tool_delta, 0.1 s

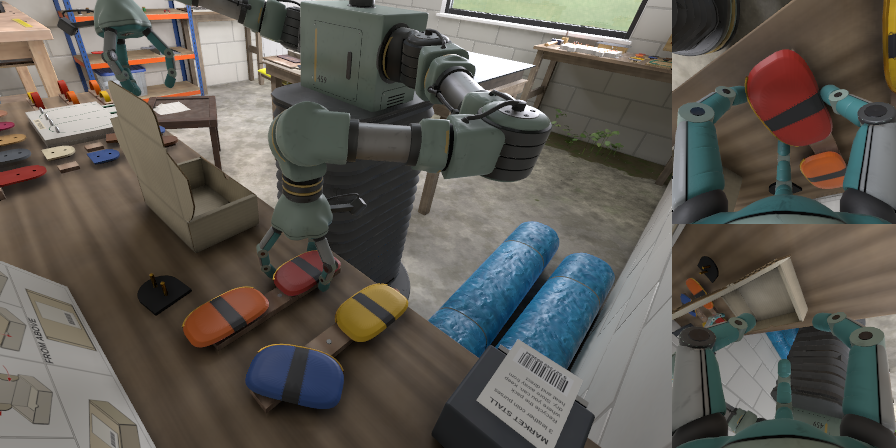R -367 211 722, 25 93 -28, 19 23 95, 73, tips 0 -44 147, 39 22 147, -39 23 147. L -33 422 448, 0 100 0, 70 0 -71, 87, tips 0 53 147, 44 -25 147, -44 -26 147. Base. Camera 1242, 4 59 81, 100 -6 0

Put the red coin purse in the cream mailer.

R500500500500500500501t500500499i500500500m500500501 L500503500500500500482t500493500i491505500m509506500 B500500500
